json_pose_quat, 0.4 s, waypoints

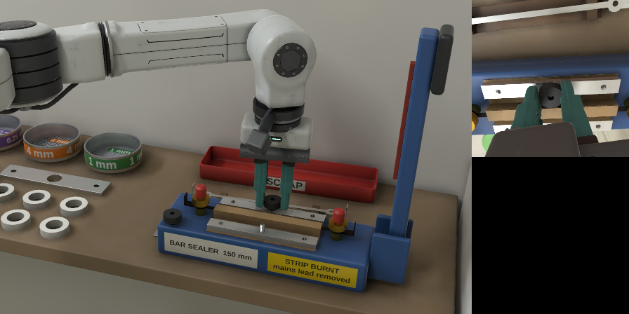R 784 -395 80, 0 0 -100, -5 -100 0, 25. Camera -92 -416 618, 88 8 -48, 10 -99 3
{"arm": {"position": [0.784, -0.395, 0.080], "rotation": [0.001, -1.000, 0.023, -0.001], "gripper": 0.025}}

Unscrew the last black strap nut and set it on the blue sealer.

{"arm": {"rotation": [0.001, -0.908, -0.419, -0.001], "gripper": 0.020}}
